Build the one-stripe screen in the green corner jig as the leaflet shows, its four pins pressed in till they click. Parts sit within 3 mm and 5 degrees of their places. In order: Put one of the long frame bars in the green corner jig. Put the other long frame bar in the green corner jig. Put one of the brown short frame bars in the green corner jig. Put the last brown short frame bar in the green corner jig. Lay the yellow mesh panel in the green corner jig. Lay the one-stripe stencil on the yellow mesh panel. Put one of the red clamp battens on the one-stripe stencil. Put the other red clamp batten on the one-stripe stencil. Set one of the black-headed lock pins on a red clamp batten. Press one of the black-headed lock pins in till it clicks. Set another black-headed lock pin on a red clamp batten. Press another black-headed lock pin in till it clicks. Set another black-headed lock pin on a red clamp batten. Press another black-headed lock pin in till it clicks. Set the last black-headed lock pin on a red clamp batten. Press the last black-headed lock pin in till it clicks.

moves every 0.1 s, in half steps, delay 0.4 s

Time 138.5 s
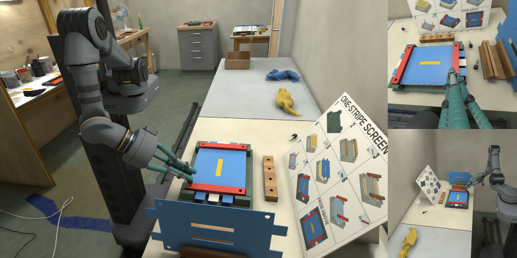C531 R485623382577564503534463414009e429519398

R500528500
R502532500
R502530500
R500522500
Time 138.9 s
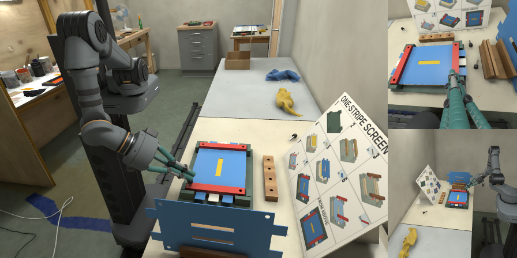C531 R485624382578563502533462414002e429521397

R500520500
hold
hold
R500506500499500504500
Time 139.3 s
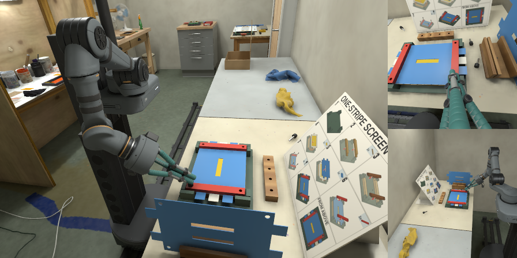C531 R485627382578562502533462414002e429524395

R502494498494500501527
R504476493483494504500
R505462487469486509524
R507472479455476516500
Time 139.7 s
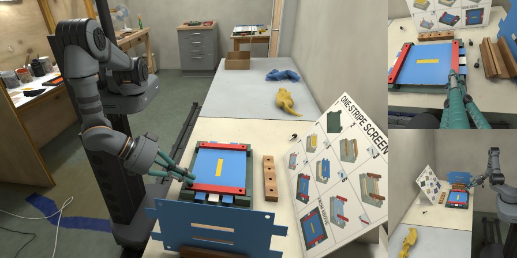C531 R485627382578563502533461414002e429524395

R510490474446466521500
R512504466441460524500
R513510462439456525500
R513512462440454527500
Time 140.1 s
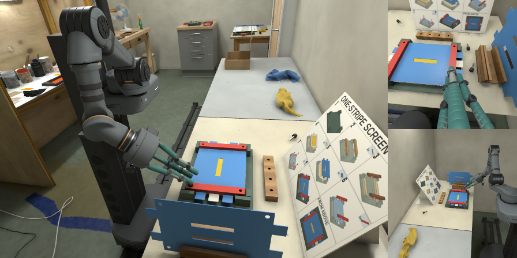C531 R486622379573569494548444433029e433516402

R514512464444454528500
R513512462446454529500
R513512462448456531500
R512516466455460529500
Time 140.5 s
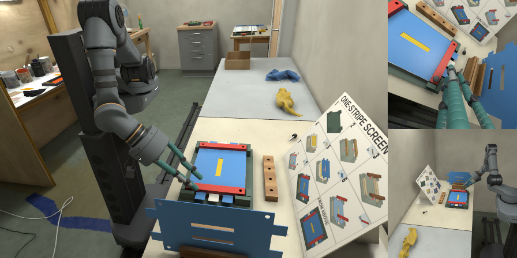C531 R488623372563576486572435475029e441514408

R514522473464464525500
R514532476475472519500
R515538481487482513500
R511532488496492507500
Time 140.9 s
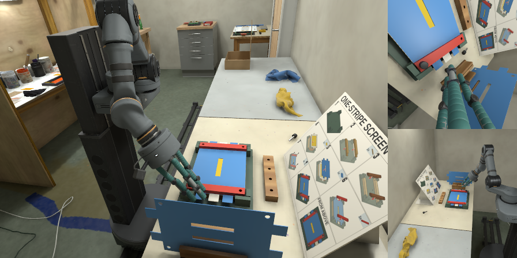C531 R491626364553582476585453524029e450515411

R509522496
R502510498
hold
R500500500
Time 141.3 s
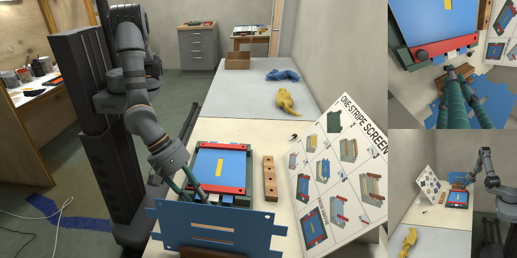C531 R494633360548584475584465543029e455521409

hold
hold
R502506500
R504514499500500502500
R509520498
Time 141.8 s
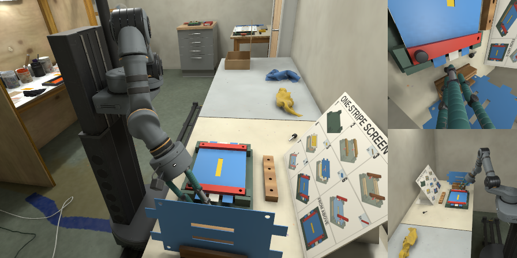C531 R494635360548584475584465542029e455522408

R511522496
R507520495
R503512497
R502506498
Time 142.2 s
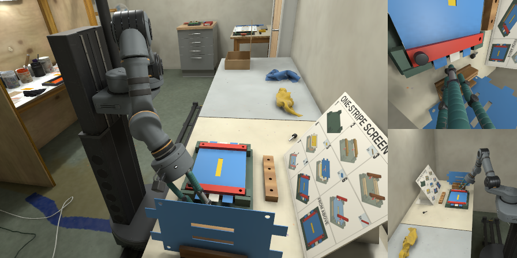C531 R496637360547585474584466542029e457524408

R502502498500502500481
R502502498
R500502500
R500502500
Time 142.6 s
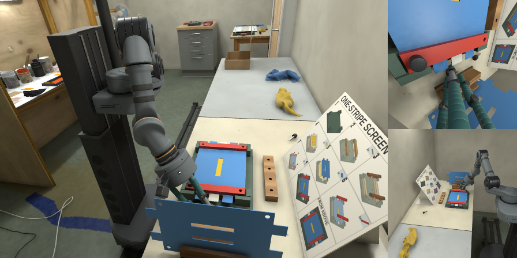C531 R497640359547585474584466542029e458527407

hold
hold
hold
hold
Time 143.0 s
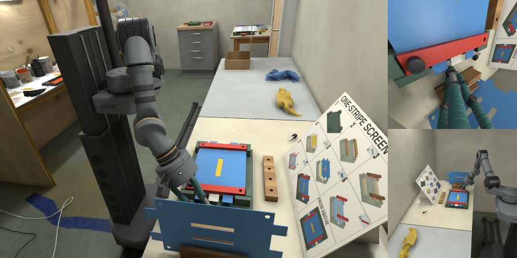C531 R497641359547585474584466542021e458527407

R500502498
hold
hold
R494492501
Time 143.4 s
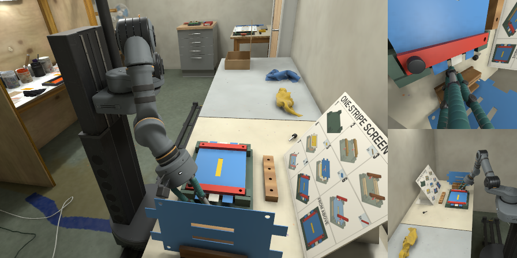C531 R497641359547585474584466542021e458527407

R487478505
R477458513498502500500
R471444518496504501500
R479446520492496508500
R494456519485484519500
R514472520476466534500
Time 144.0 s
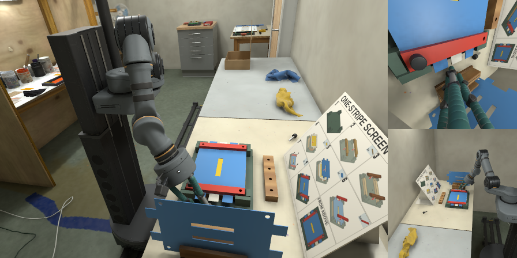C531 R495638359546585474585466541021e456522409

R530482519469452544500
R541488518466444550500
R542490516468442552500
R542490516470442551500
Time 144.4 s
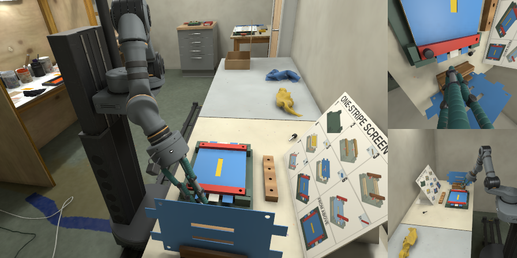C531 R492626364539587468582483555021e458513420

R542490514470444549500
R542490514472446549500
R542490516474446552500
R541490520475446554500
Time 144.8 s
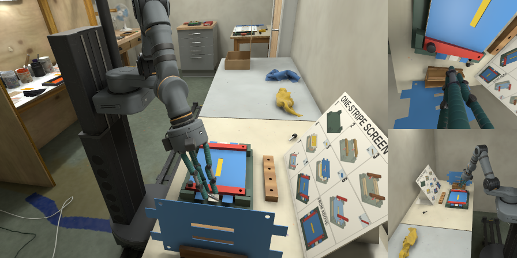C531 R500624368522589461555522581021e471510429

R543488518477448554500
R543488518477450556500
R544488516476452558500
R542490516479456557500
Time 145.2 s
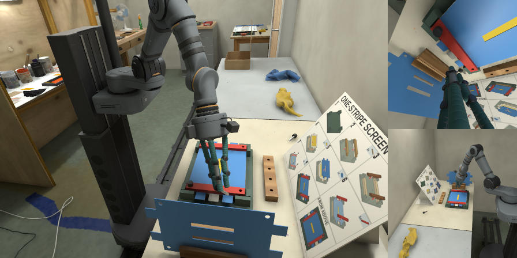C531 R509622371505585448497553585021e483510434

R539492517482460553500
R530502513485470546500
R521512509490480535500
R512518503496488520500
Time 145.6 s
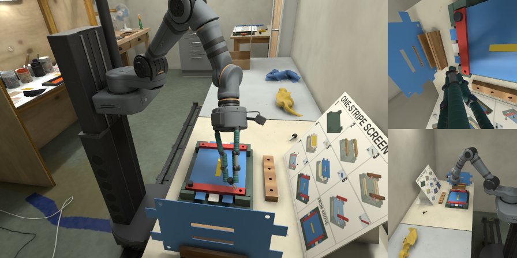C531 R517619375493576436451553569021e496515443

R506518501498494508500
hold
hold
R500500500
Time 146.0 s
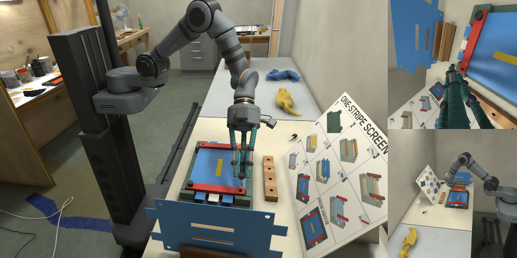C531 R523620377484567427424539552021e505523447

hold
hold
R496502501502498502500
R491504502501498504500
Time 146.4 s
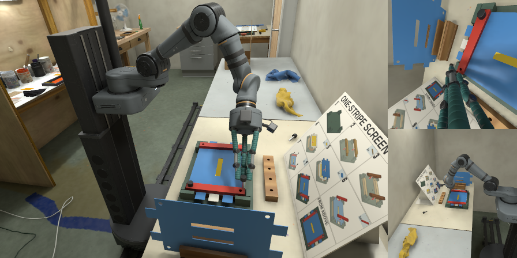C531 R523622377484566427423538551021e506524447

R489506502501498504500
R494508501
R496508499
R498510500
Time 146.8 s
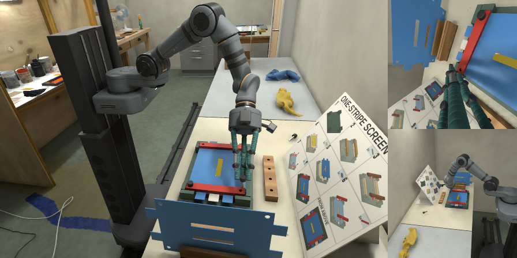C531 R522623377484566427422536550021e506524447

R500510502
R502510500
R502510500
R500510500
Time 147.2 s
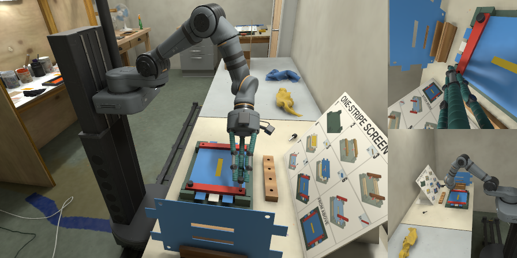C531 R521625377484566427421535550021e506525446

R500510500
R500510500
R500510502502500500500
R500508502508500500500
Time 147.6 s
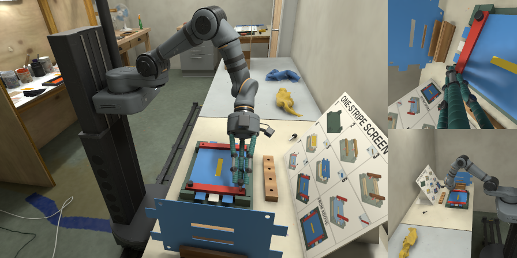C531 R521627377484566427421535550021e507527446

R498506500519500496500
R498504500528502494500
R496504499530502493500
R498506500528500494500
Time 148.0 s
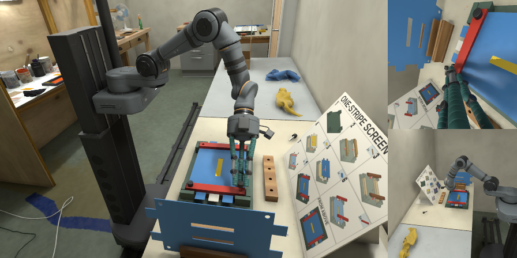C531 R522629378484568429421534551021e507527445

R500510502524500495500
R500512502517500498500
hold
R500512502504500499500
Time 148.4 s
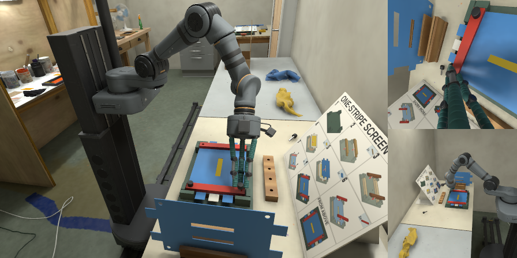C531 R521629377487582444423527558021e500522439

hold
hold
R500502498500500500500
hold
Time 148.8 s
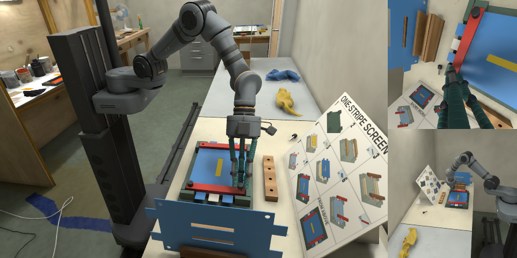C531 R522629377488586450423524559021e499522437

hold
R500502500
R500500500
hold
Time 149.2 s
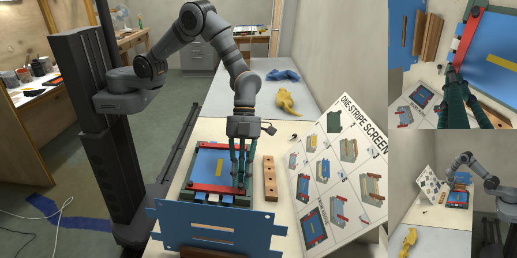C531 R522629377488586450423524559021e498522437

hold
hold
R500500500500500500510
hold
hold
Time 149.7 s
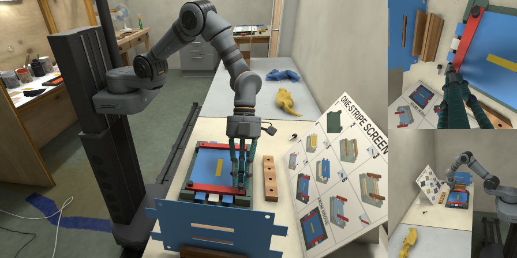C531 R522629377488586450423524559021e498521437

hold
R498500498
R497496495502500500500
R496490491
R495476485
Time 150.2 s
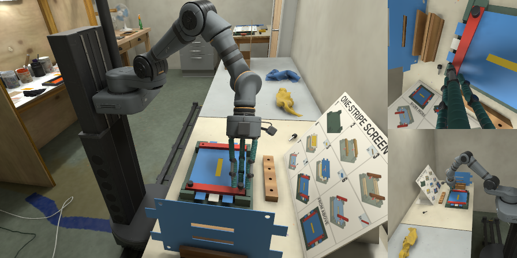C531 R522629377488586450423524559031e498521437

R497468479
R498470481
R495480485
R497490487
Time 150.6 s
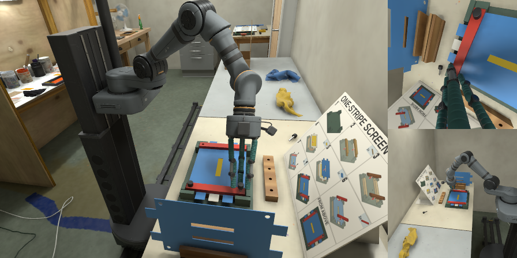C531 R521628376488586451423523560031e497520436

hold
hold
R498502498500500502482
hold
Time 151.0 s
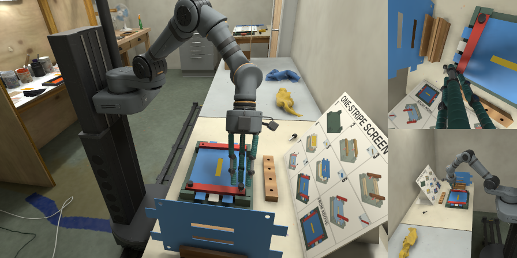C531 R521622373488586451423523560031e494518435

hold
hold
hold
hold
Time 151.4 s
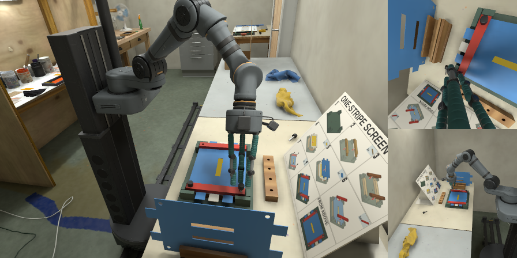C531 R521622373488587451423523560029e495518435

R502502500500500500487
R502508500
R500514500
R500520500
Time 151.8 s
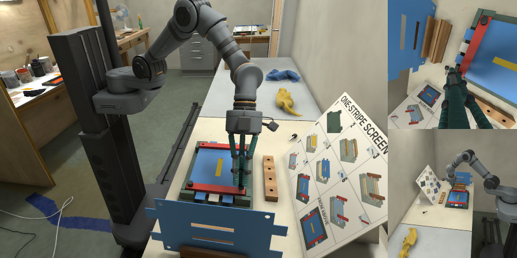C531 R520622372488586451423523560013e495519435

R498522498
R500526500
R500530500
R500532498500500500500
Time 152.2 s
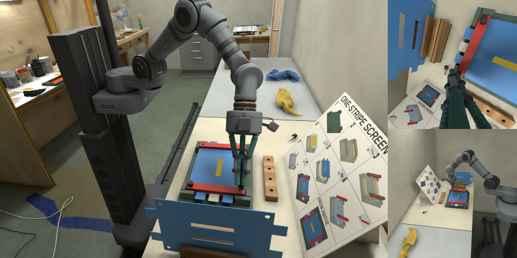C531 R520623373488586451423523559002e495520435

R500526498
R500520498
hold
hold
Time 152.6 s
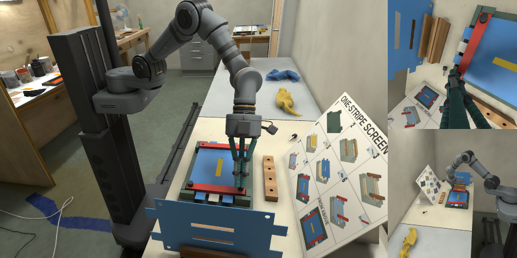C531 R520626373488586451423523559002e496521434

R499508496
R499494496500498498531
R500478492499492494500
R498464489499486487526
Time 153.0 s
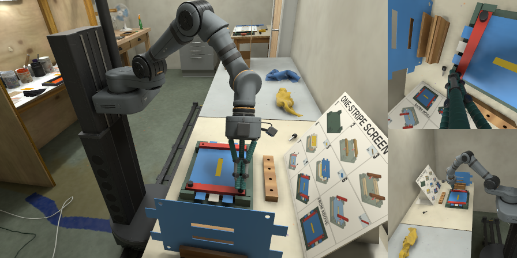C531 R520627373488586450423523559002e497522434

R495472485504478482500
R493490478509470479500
R492506472510464476500
R492514472513464472500
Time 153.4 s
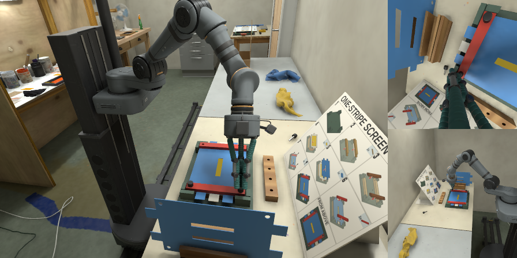C531 R520623372495586450421527555017e492517434

R494516474513464468500
R496516470514464466500
R496516472512464464500
R494518474513466462500
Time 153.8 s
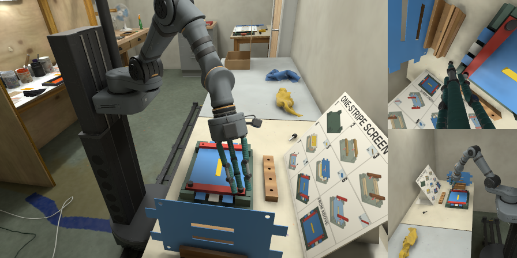C531 R519623366522588458416539537029e478512425

R498518475510470463500
R502524480509472469500
R510532484505478477500
R513536489504486484500
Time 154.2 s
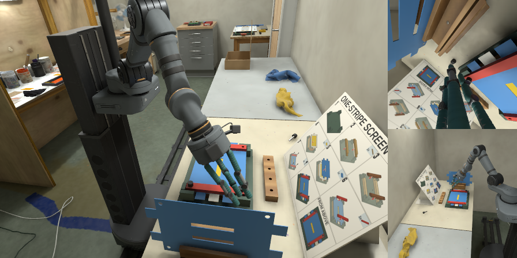C531 R518626360553581475421558520029e463517407

R513530495502492492500
R509520498
R504512499
hold
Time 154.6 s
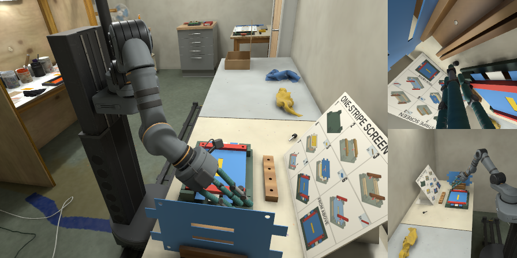C531 R520633356569571489429570511029e456530394

hold
hold
R502504498
R507510497
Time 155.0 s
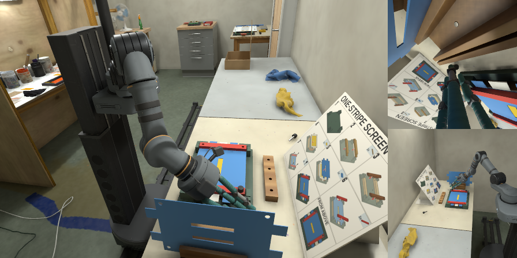C531 R521636356570571490430571510029e457534393

R513518497502500500500
R515520497
R511518498
R507510497
R502506498
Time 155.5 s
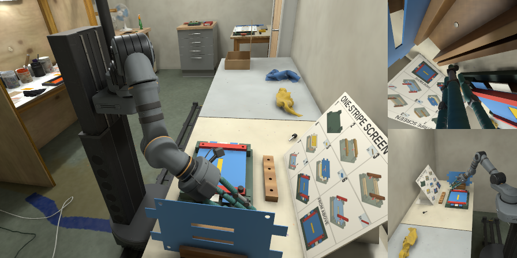C531 R522637356570571490430571510029e458536392

R502502498500500500481
R502502498
hold
R500502500
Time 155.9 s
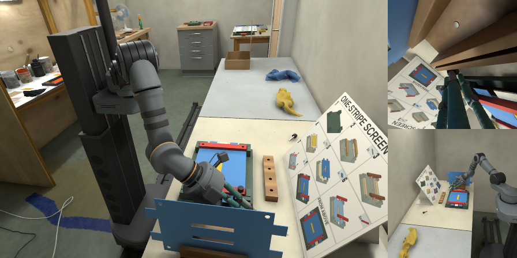C531 R524640355570571491430571511029e460539391

hold
hold
hold
hold
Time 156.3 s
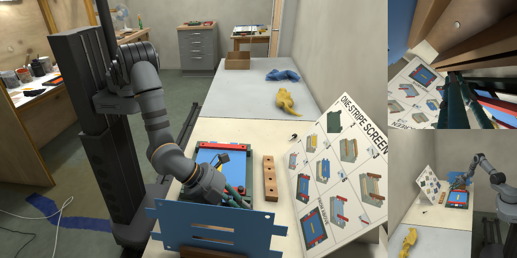C531 R525641355570571491430571511021e460539391

hold
hold
hold
hold
